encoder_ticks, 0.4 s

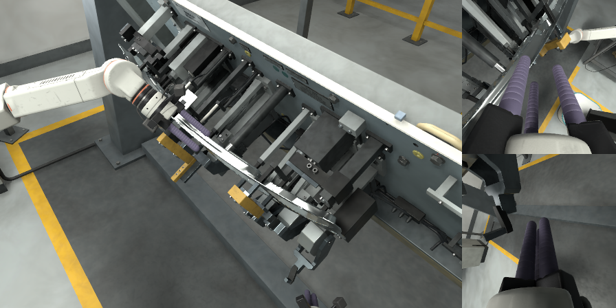R joints 71 40 88 70 116 21 -57, 839 -147 773, 60 60 -53, 73 -67 8, 8. L joints 129 56 65 88 124 63 -35, 714 208 1200, 41 -70 -59, -70 -65 29, 46. Torso joints 677. Camera 361 -378 1800, 45 57 -69, 79 -61 0
2855,2505,3045,2839,3369,2283,1405,8,3515,2689,2793,3046,3462,2766,1646,46,677

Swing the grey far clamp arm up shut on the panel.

2815,2466,3104,2786,3394,2301,1331,0,3488,2679,2795,3029,3471,2752,1629,46,677
